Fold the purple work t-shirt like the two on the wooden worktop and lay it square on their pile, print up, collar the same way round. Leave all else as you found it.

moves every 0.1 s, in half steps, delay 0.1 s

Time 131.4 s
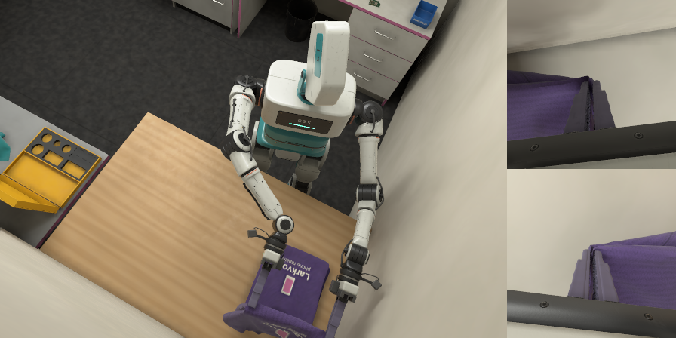C565 R529813275463521410508598519006e515784399 L586813251462520410492402481006e641830374

hold
hold
hold
hold
hold
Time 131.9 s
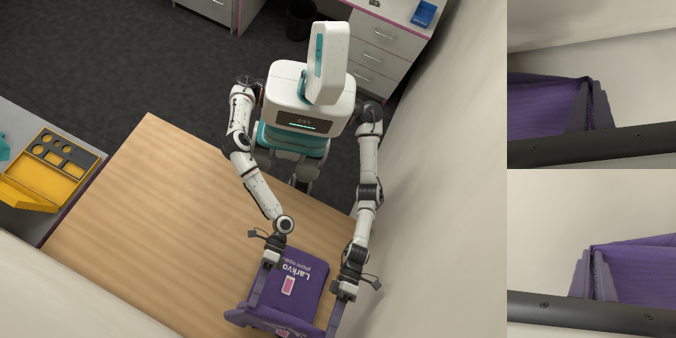C565 R529813275463521410508598519006e515784399 L586813251462520410492402481006e641830374

hold
hold
hold
hold
hold
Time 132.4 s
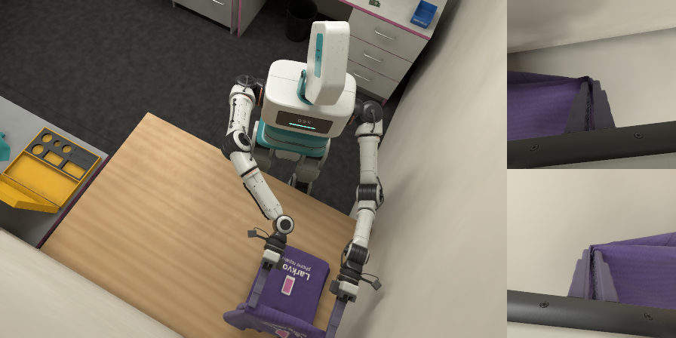C565 R529813275463521410508598519006e515784399 L586813251462520410492402481006e641830374

hold
B496500500
B487500500
B474500500
B461500500
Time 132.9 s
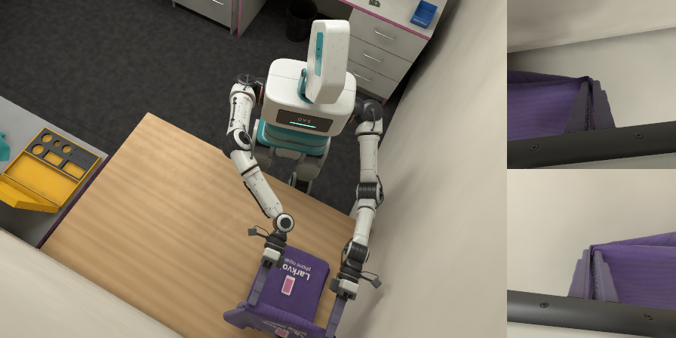C565 R529814278463521410508598519006e515784401 L587814254462521410492402481006e641830377

B451500499
B444500499
B440500500
B439500500
B442500499
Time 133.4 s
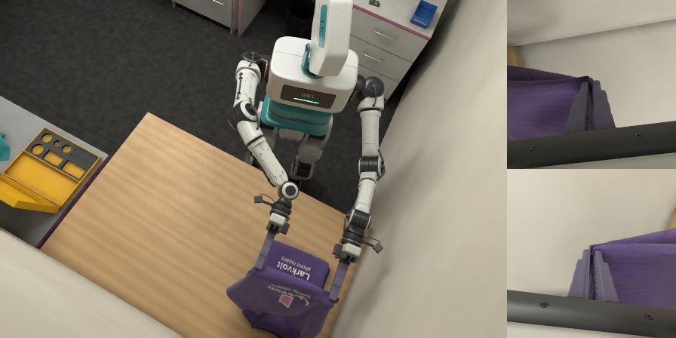C565 R535813311463521410508598519006e522784434 L593813287462520410492402481006e648830410

B448500499
B457500500
B468500500
B481500500
B494500498
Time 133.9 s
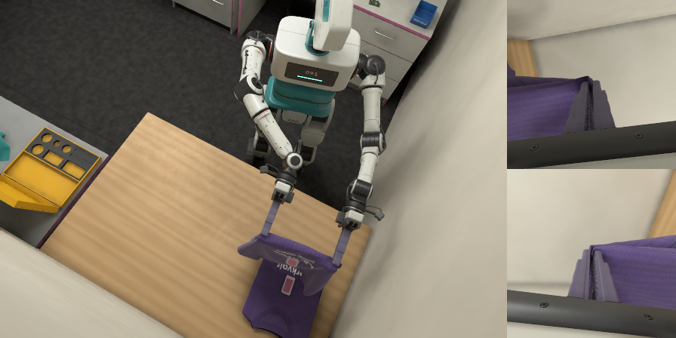C565 R539813332462520410508598519006e526784454 L597813308462520410492402481006e652830429

B501500487
B502500470
R494500502 L494498500 B500500454
L492494504 B499500443
B499500438
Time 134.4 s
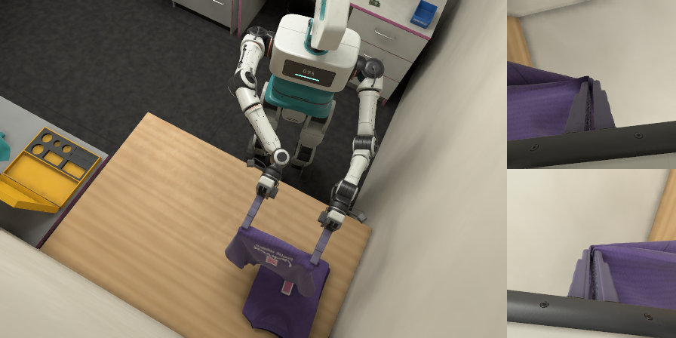C565 R514813341451521415510598518006e517783465 L568813310451520415490402482006e639830424

R500500500 B500500439
B500500447
B500500461
R504498499 B500500479
L506500499
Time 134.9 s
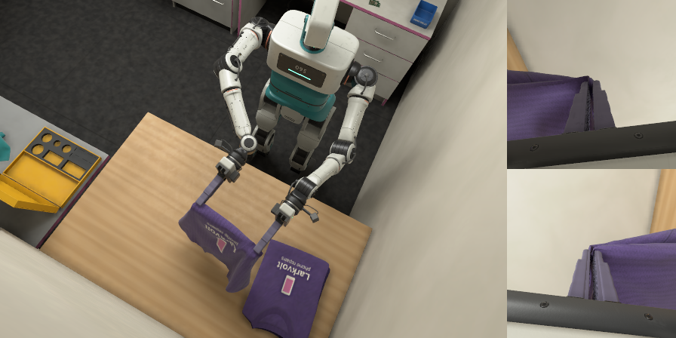C565 R482813359437521425513598516006e507783480 L530813318437520425487402484006e620830419

R505500497 L508502498
hold
hold
hold
hold
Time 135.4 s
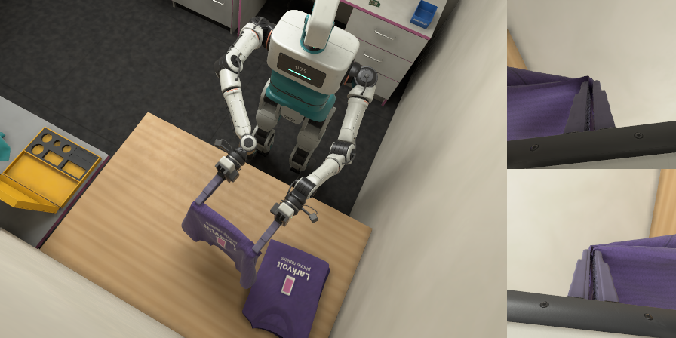C565 R483813358437521425513598516006e507784480 L531813318437520425487402484006e620830419

hold
hold
Le513492493
Le529480486
L500498500e531472484
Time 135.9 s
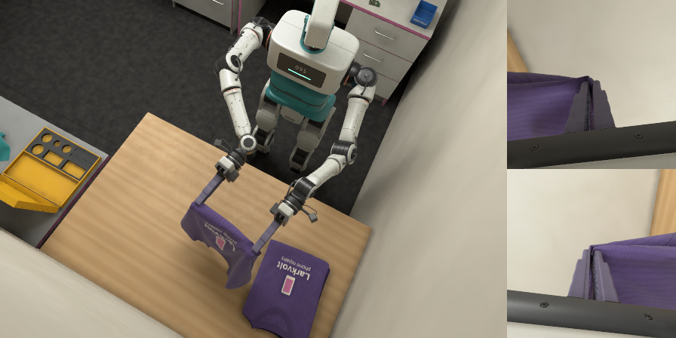C565 R483813358437521425513598516006e507784480 L531814318437521425487402484006e621830418

Le529470484
Le529468486
Le527464486
L501500502e526464489
Le520466490
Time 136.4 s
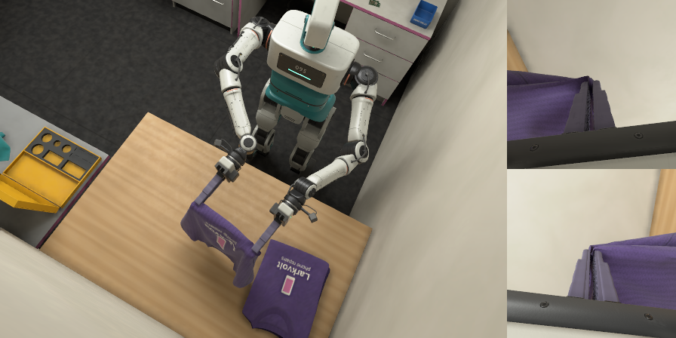C565 R483813358437521425513598516006e507783480 L531813318437520425487402484006e629821414

Le516462492
Le514456492
Le513456494
Le509460495
L500500500e506460500
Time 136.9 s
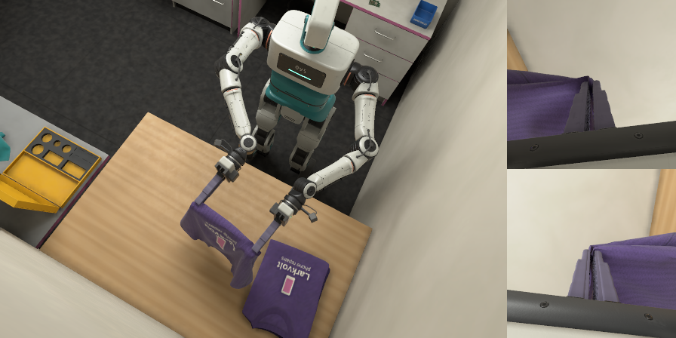C565 R483813358437521425513598516006e507784480 L531813318437520425487402485006e635808412

Le504462501
Le502464501
Le499460502
L501500502e497460503
Le495466503
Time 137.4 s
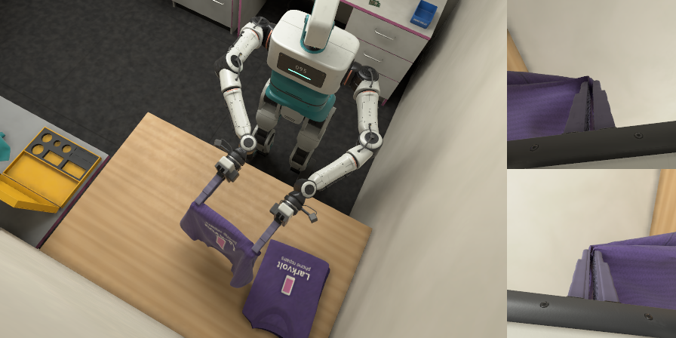C565 R483813358437521425513598516006e507783480 L531813317437520425487402485006e635800412

Le493464506
hold
L500500500
hold
hold
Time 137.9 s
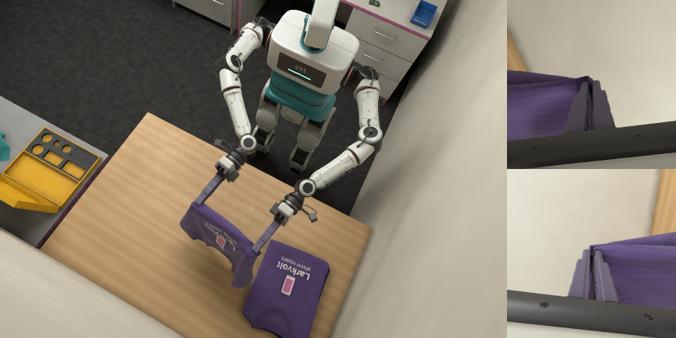C565 R483813358437521425513598516006e507783480 L531814318437520425487402485006e634793413

hold
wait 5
R503500510501500498500 L503498512503500497500
R503502520503498497500 L508498523505498497500
R505500528505496497500 L512498530505496495500
R508500529507496494500 L511502534505496495500
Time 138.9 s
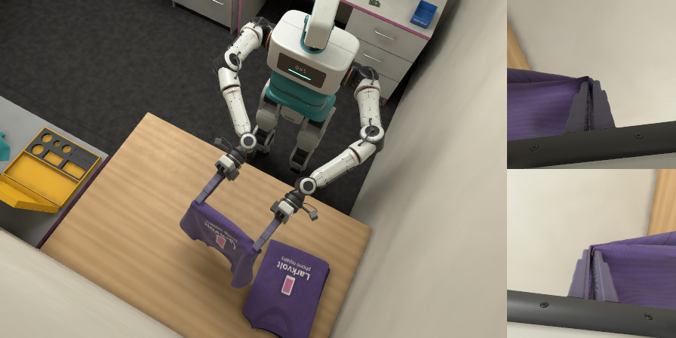C565 R484814361438523425515597518006e504781482 L533814321438523425485403482006e637790414

R506500531507498494500 L512502536507496494500
R507500533507498494500 L511500541509496495500
R508502537509496494500 L514502544509496494500
R511500541509496494500 L514502546509498494500
R511502543511496493500 L515502550511496493500
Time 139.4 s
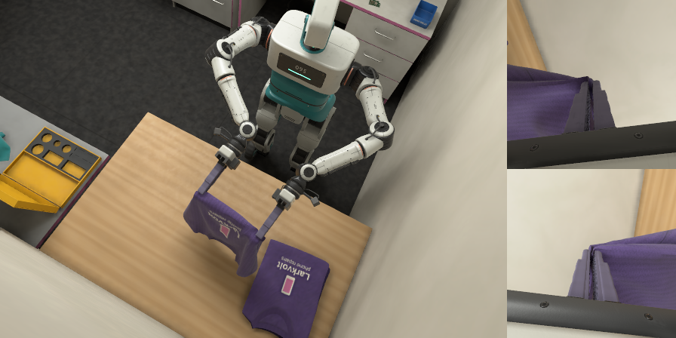C565 R486814370443532425519595525006e497774490 L536814332443532425481405475006e643785415

R512502544511496493500 L518502551510496491500
R510502547510496491500 L519502555510496491500e518468512
R513502550512496491500 L519502557512496491500
R514502552514496492500 L520504559514496490500
R514504554514496492500 L520504561514496490500
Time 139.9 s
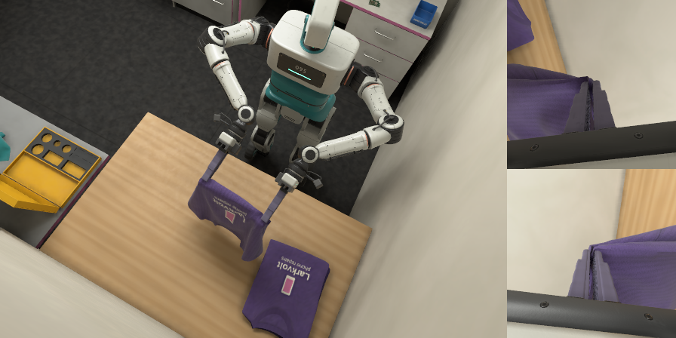C565 R489814382448542426525591535006e491770497 L540815345448542426475409466006e647778417

R516504554514496490500e485476537 L523504562514496490500
R517504557516498490500 L523502564514494490500
R520504559516498490500 L526502566516494490500
R522504558516496490500 L526504568518496489500e510474516
R522504560516496490500 L527504569518496489500e510474516
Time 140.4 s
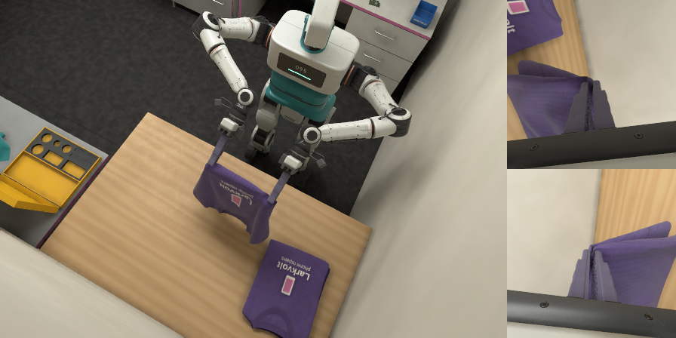C565 R495816399456558431531581549006e486764510 L548816365456558431469419451006e652771421

R523504564518498489500 L527504569518496489500e510478514
R525504564518498489500 L529504569518496489500e509480512
R527504563518498489500 L530506566518498489500e509482512
R527504563520498489500 L531506568518498489500e509484512
R532504564520498489500 L533504570520498489500e509484512
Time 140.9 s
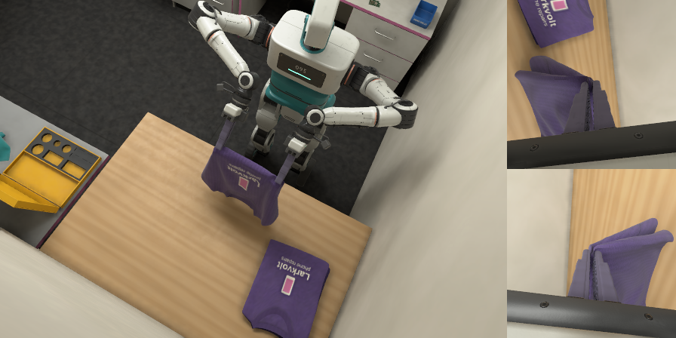C565 R501817415464571440537570561006e483761517 L555817382464571440463430439006e654766424

R532504566520498489500 L535504569522498488500
R532504566522498488500 L535504569522498488500
R533504568522498488500 L536504571522498488500
R533504568522498488500 L534502572522498488500
R533504568522498488490 L536504571521498486500
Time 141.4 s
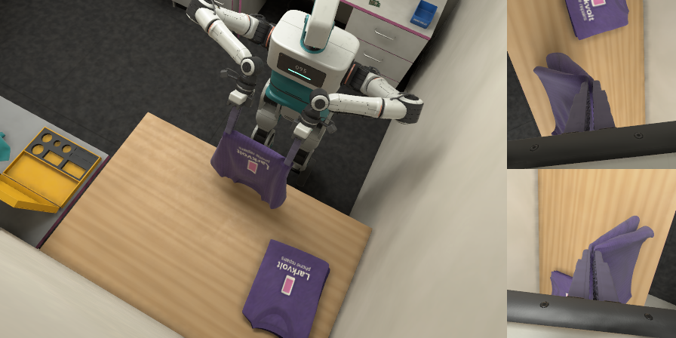C565 R510818433474585454542553573006e481760523 L564818402473585454458447427006e657763427

R532504566522500488500e502492514 L534504567519498487500e503486512
R532504564522500488500e504492514 L534504565520498489500
R531504562520498489500e499498511 L533506564522498488500
R530504558520498490500e498500507 L530506560520498489500
R527506555520500490500e499498504 L528506557518500489500
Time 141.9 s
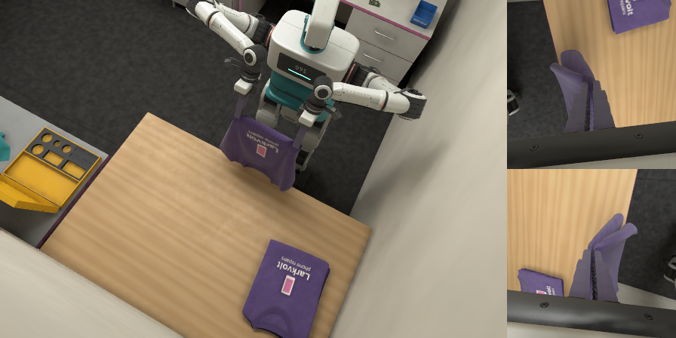C565 R519819451484594471546533582004e480759528 L574819420484594471454467418006e659760429

R528508551518500491500 L528508552518500491500
R527508549516500492500 L525508549516498492500
R524512545514500492500 L524510545514500492500
R521514542514500492500 L521514542514500492500
R520524538514500492500 L520526538514500492500
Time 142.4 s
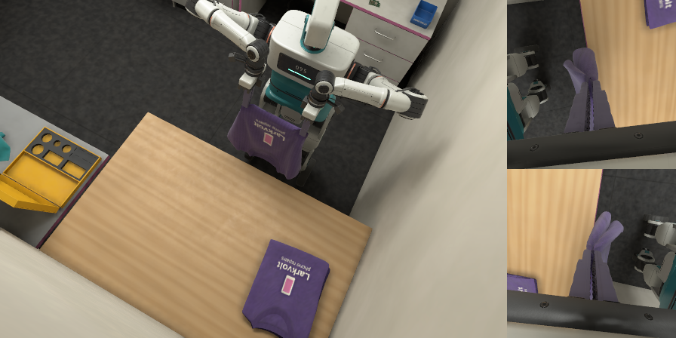C565 R526821465492599486547517586004e480759529 L581821435492599486452483414006e660760429

R519536534513500493500 L519536532513500493500
R512542524509500494500e493510498 L514540523509500495500
R506540513505500497500 L507540513505500497500
R503538505503500497500 L503538505503500497500e497508495
R500536500 L501536502e497508495
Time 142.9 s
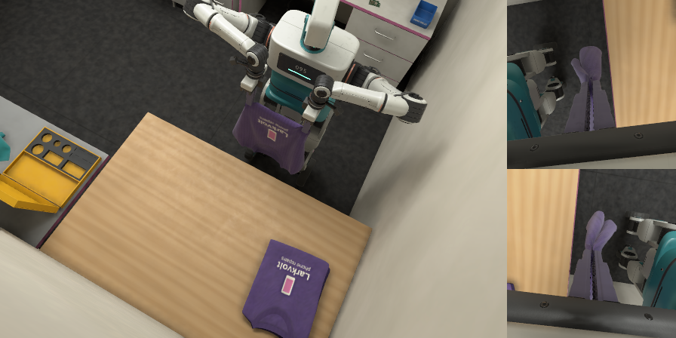C565 R530831473497600495548505588004e477762528 L585831442498600495452495413006e659764427

R499534498502500499500 L500534500502500499500e496510493
R500532500 L499534498
R500532500 L500530500
R500526500 L500526500
R500514500 L500516500
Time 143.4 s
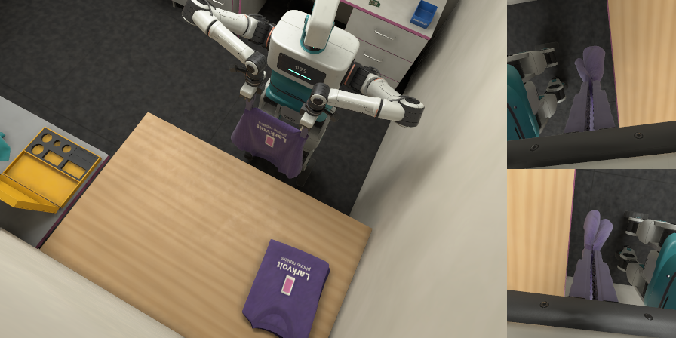C565 R530841473498600497548504588004e476765525 L585841442498600496452496412006e658766425

hold
hold
R500500500502500499500
L500498500502500499500
hold
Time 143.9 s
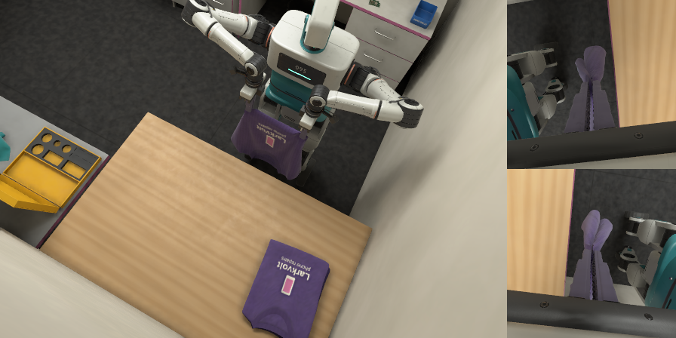C565 R530842472498600497548504588004e476766525 L585842442498600496452496412006e658767424

L500500500
hold
hold
hold
hold
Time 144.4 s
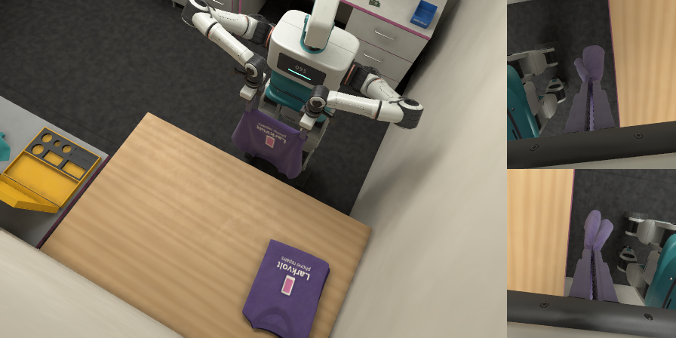C565 R530842473498600497548504588004e476766525 L585842442498600497452497412006e658767424

hold
hold
hold
hold
hold
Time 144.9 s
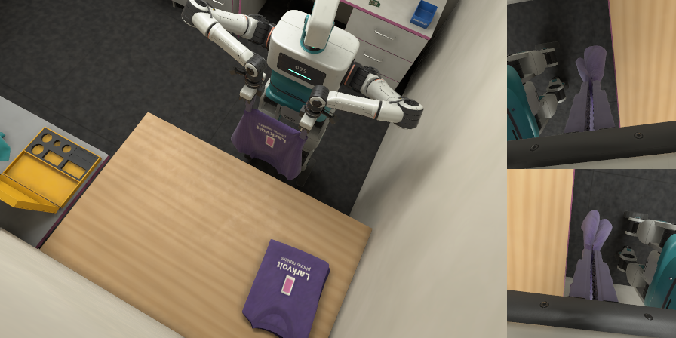C565 R530842473498600497548504588004e476766525 L585842442498600497452497412006e658767424

hold
hold
hold
hold
hold
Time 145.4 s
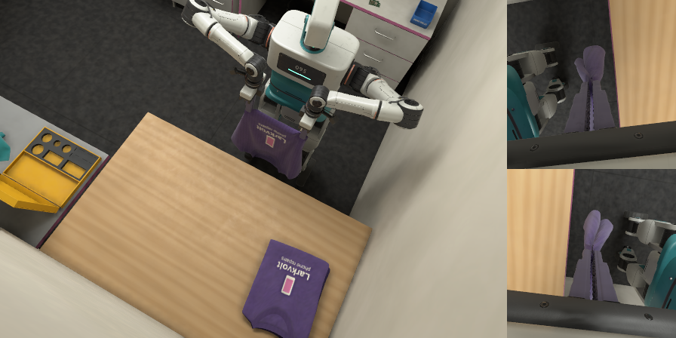C565 R530842473498600497548504588004e476766525 L585842442498600497452497412006e658767424

hold
hold
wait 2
B506500500
B519500500
B535500500
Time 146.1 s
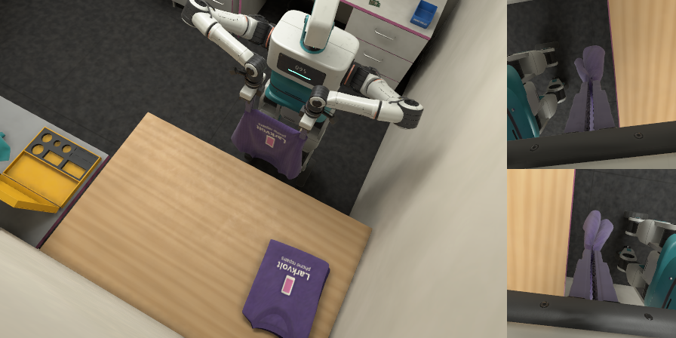C565 R530842472498600497548504588004e476766524 L585842441498600497452496412006e658767424

B546500500
B551500500
B548500500
B539500500
B524500500
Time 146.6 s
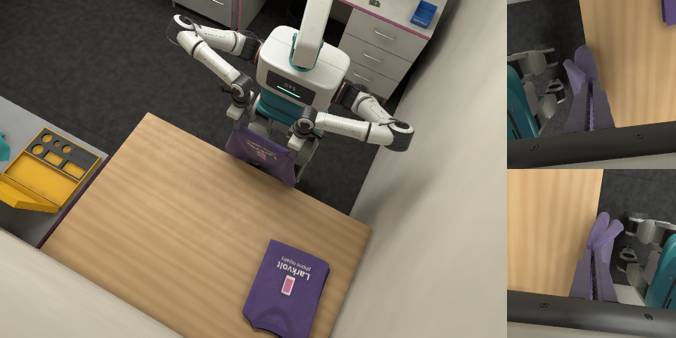C565 R516842447498600497548503588004e463766500 L571842417499600497452497412006e645767399

hold
hold
B500500500
hold
hold
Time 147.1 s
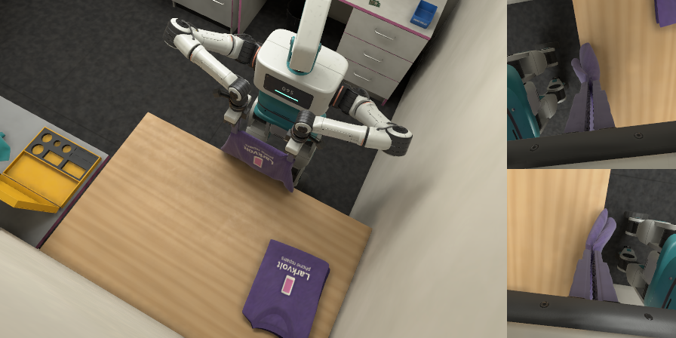C565 R516842446498600497548504588004e462766498 L571842416498600497452496412006e644767397

R495506489 L493506489
R493512483 L490512484
R487518474 L486518477498500501500
R484518471 L485518473
R485520473 L485520473
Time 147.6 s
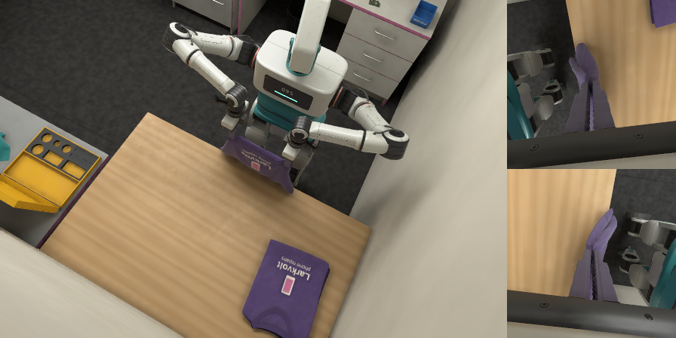C565 R513845441498600497548503588004e461767495 L568845411498600496452496413006e642768396

R484522471 L484522471
R484528469 L484526469
R483530467 L483530467
R483532467 L483534467
R481536468 L481536468
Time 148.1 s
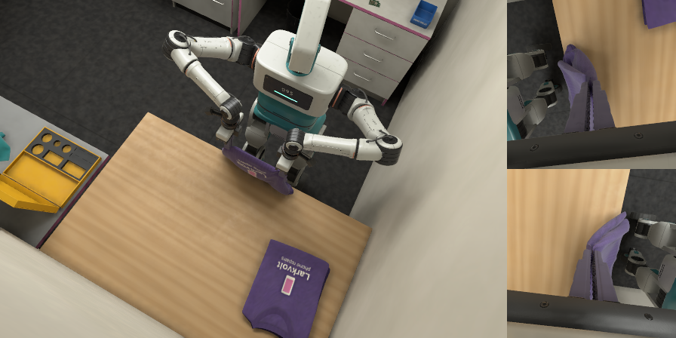C565 R509852433498600497548503588004e461771490 L563852403498600496452496412006e638773393

R481538466e501514481 L481538466e481516491
R481540466 L481540466e481516491
R483542465 L480542464e481520491
R480546464 L480544464e478526489
R480546462 L480544462e478526489
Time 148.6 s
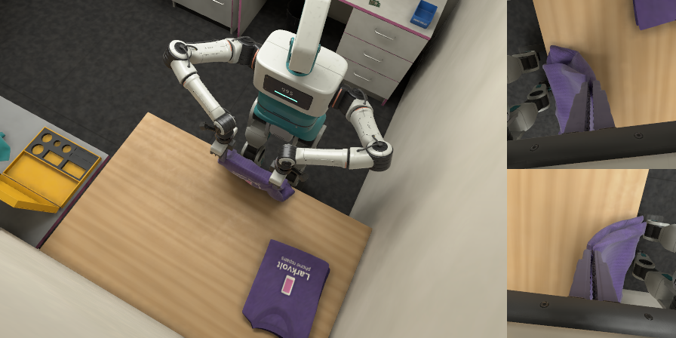C565 R503864423498600497548503588004e461777484 L558864393498600496452496412006e632778390

R480544462 L480544462e479524491
R479544460498500501500 L479546460e477526492
R477544461 L477546461
R477546461 L479546460
R479546460498500501500 L477544461499500502500
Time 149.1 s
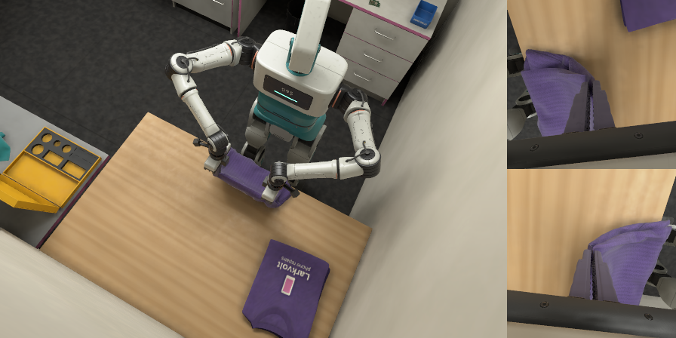C565 R497878411498600497548504588004e463786475 L551878381499600496452496412006e624787387

R479544460 L477544461
R479544460 L479544460
R480544462498500501500 L479542460498500501500
R480542462 L479542460
R479538460496500501500 L480540462
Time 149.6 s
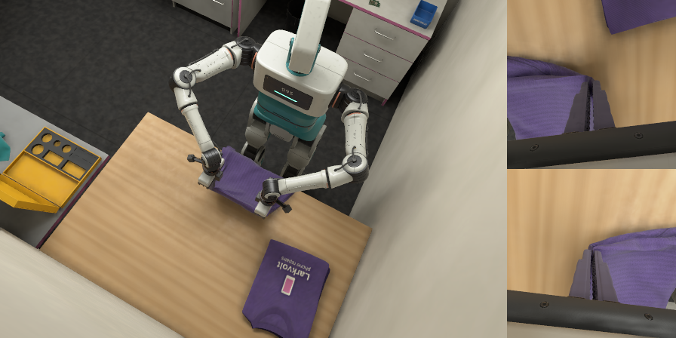C565 R491890400498600496548505588004e466796468 L545890370498600496452495413006e616797386

R478538462 L478538462499500502500
R480536464 L478536464497500503500
R480534464 L481534466
R483532465 L483532465
R483530467498500501500 L481530466
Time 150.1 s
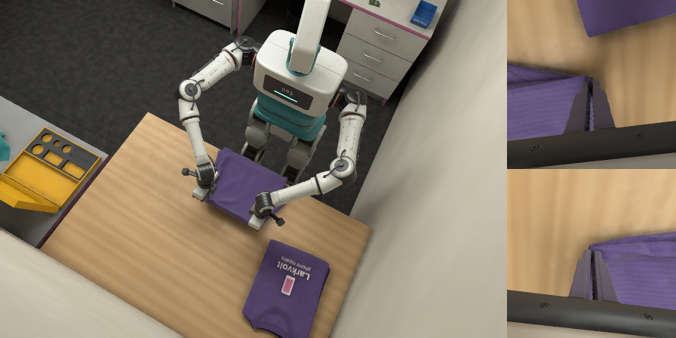C565 R485900390497600495548506588004e471805462 L540900360497600495452494413006e608806387

R484528469 L482528470
R484526471 L484526471498500501500
R485524473 L485524473
R485522475499500502500 L487522474
R488520476 L488520476498500501500
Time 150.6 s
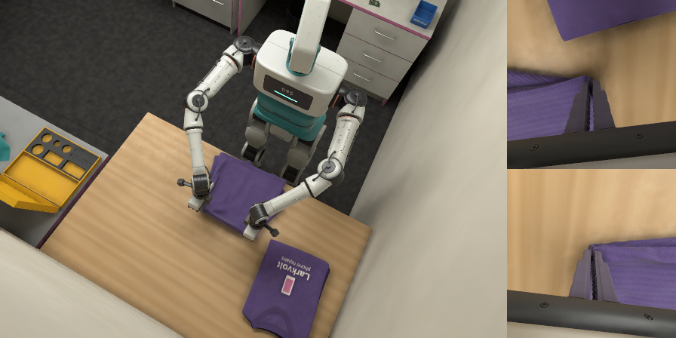C565 R481907383497600495548506587004e478813457 L536907353497600494452494413006e600814390

R490518480498500501500 L489516480
R495512489498500501500 L493510489
R497504497 L499504496498500501500
hold
hold
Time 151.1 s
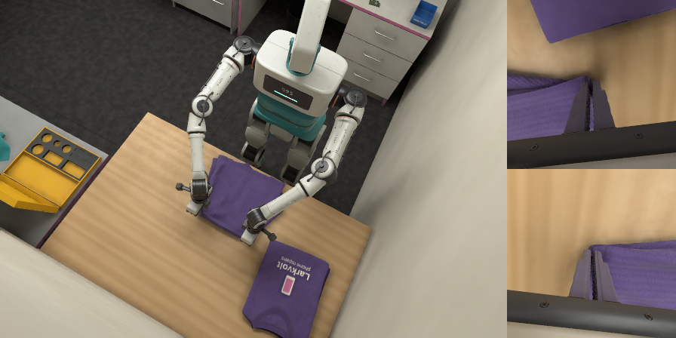C565 R480909380496600493548508587004e481816455 L534909350497600494452493413006e597817392

L499502498
R498502501500500500510 L499502498500500500508
R500502500500500500509
hold
hold
hold
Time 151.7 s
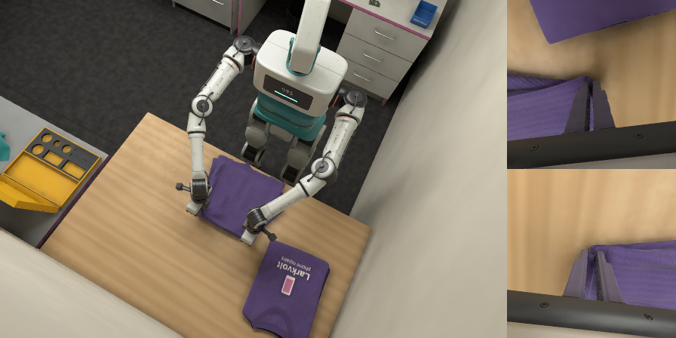C565 R480909380496600493548508587013e481816455 L534909350497600494452493413014e597817392

R500500500
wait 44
R499498498498500501512 L499500498498500501512
R497496495497500503500 L497496495495500503500
R494492493493500504522 L496490493493500504522
R495486491493500504500 L496486493493500504500
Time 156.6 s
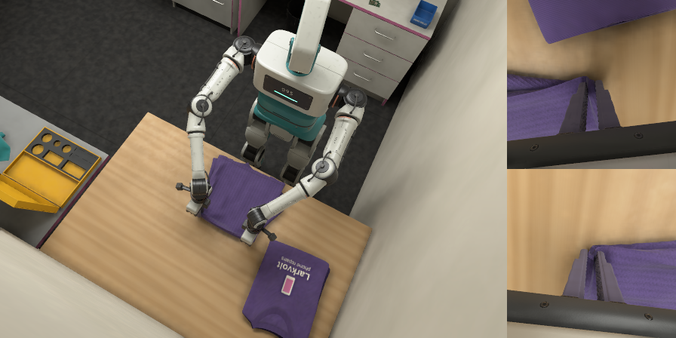C565 R479909379495600491548510587034e480815456 L534909349495599491452490413031e598815391

R496476493493500504508 L496478493495500503508
R499462496 L499464496497500503500
R502454506500500500506 L503454505500500500506
R508458521503500497500 L511456520
R511466534503500497500e476464519 L519466534503500497500e526460489
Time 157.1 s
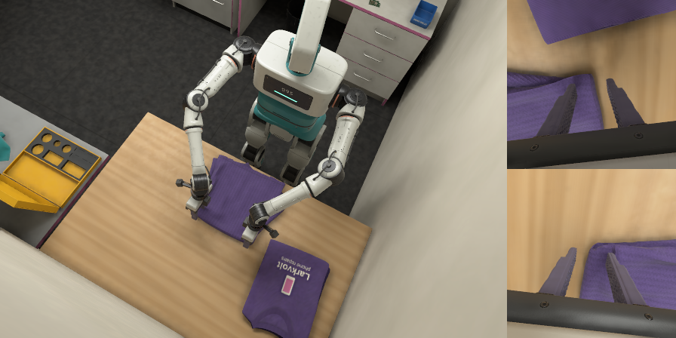C565 R479900379493599488547514587049e475808459 L534900349493599488452486413050e603808388

R513474540503500497500e475462521 L525474541505500497500
R514482546505500497500 L526482545506500498500
R518492551505500497500 L527494549506500498500
R519500555506500498500 L530500552505500497500
R517502556506500498500 L531502556505500497500
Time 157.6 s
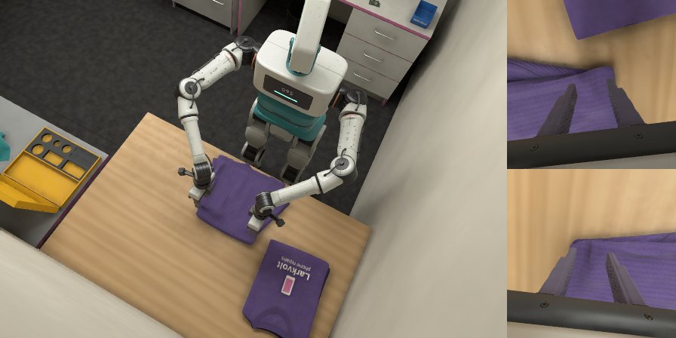C565 R483895390495599491548510587049e469800464 L540895360495599491452489413050e611801386

R518500559505500497500 L534500557505500497500
R521500563505500497500 L535502561505500497500
R521502565 L535502563505500497500
R519502565504500499500 L538502564506500498500e527482499
R520504567505500497500 L538502564506500498500
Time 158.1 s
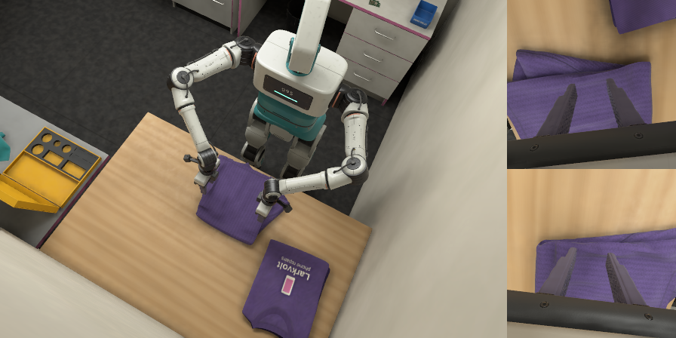C565 R488895407497600494548506588049e462796473 L549895376498600495452494413050e619797385

R522504567505500497500 L538502564
R521504565 L538504564503500497500
R521504565504500499500e486488526 L536506565503500497500
R519506563e490486523 L535506563503500497500
R518506561503500497500 L534506559
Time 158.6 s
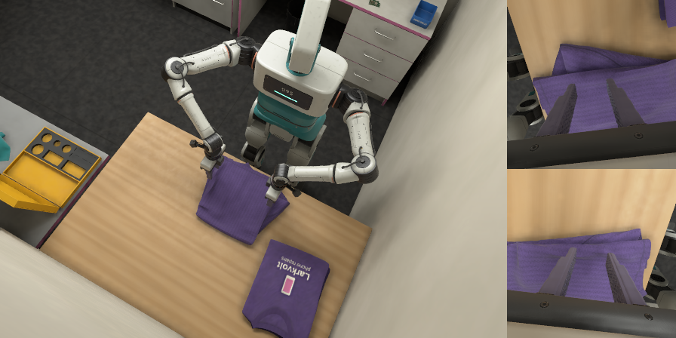C565 R494896425499600497548503588049e457793481 L559896394499600498452497412050e626794385

R519506557503500497500 L533506555502500499500
R517508556e481516530 L532508551
R514506544e484524525 L525506541
R506504523 L512504524
L503500505502500499500
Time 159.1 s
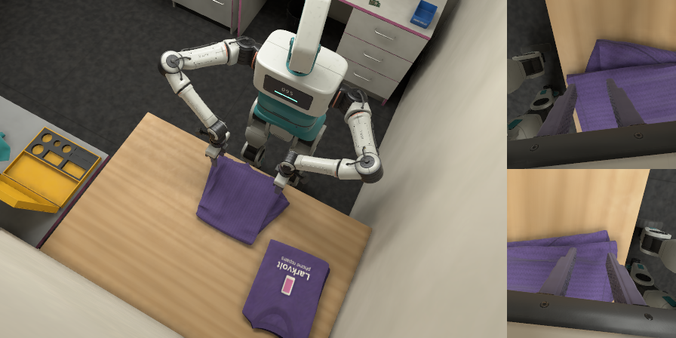C565 R498898440500600499548501588049e453795489 L568898408499600499452498412050e630793385

L500500500
hold
hold
R502512501500500500494 L501514502499500498494
R507524504 L501528502
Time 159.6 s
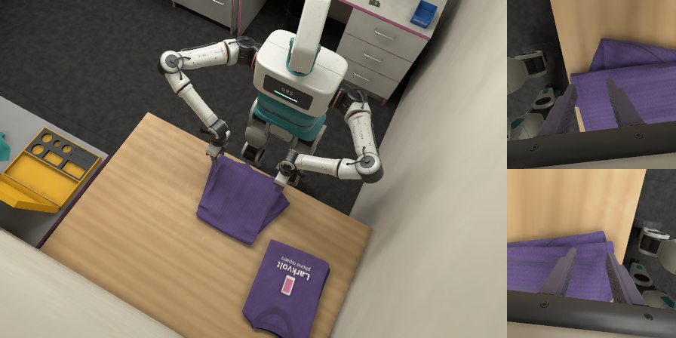C565 R498898441500600499548501588049e453795489 L569898409499600499452499412050e630793385

R506532507499500502500 L501532502
R504532507497500503500 L503532503498500501500
R504530507e496528501 L503532503497500503500
R503530505496500501500e492538508 L501530504
R501526504 L501524502e501526498
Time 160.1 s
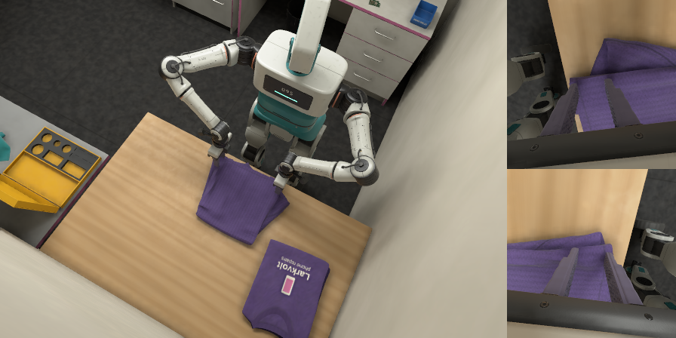C565 R500906442498600498548503588043e453800487 L569906410500600498452498412044e627798385

R501522502496500501500 L500522500498500501500e504534499
R500518500 L499518498
R500512500 L500512500
R500510500 L500510500
R500512500 L500512500
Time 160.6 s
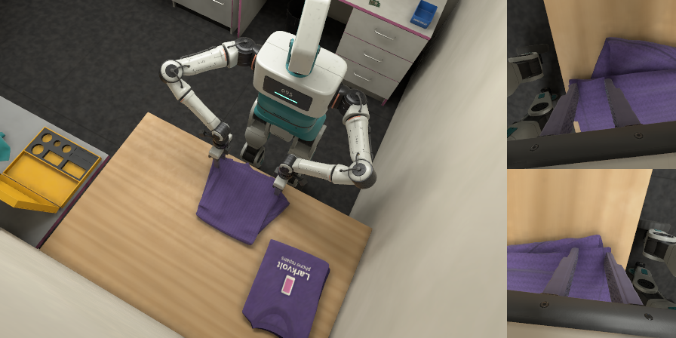C565 R500911443498600495548505588043e452806488 L569912410499600497452497412044e627804384

R500508500 L500508500
R500508500
L500508500
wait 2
R500508500502500499496 L500508500500500500495
hold
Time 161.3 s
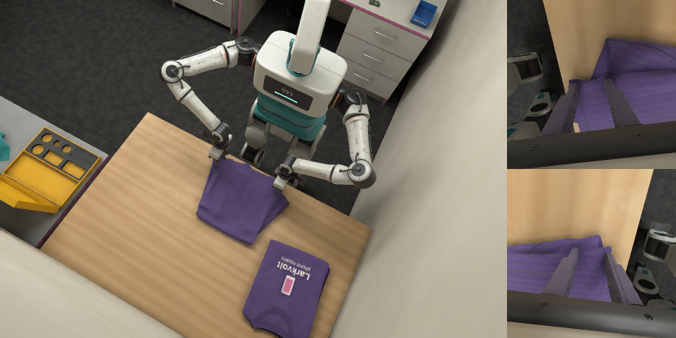C565 R500912443498600495548505588043e452807488 L569912410499600497452497412044e627805384

hold
hold
hold
hold
R498508501501500502495 L502508499500500500496
L499508498
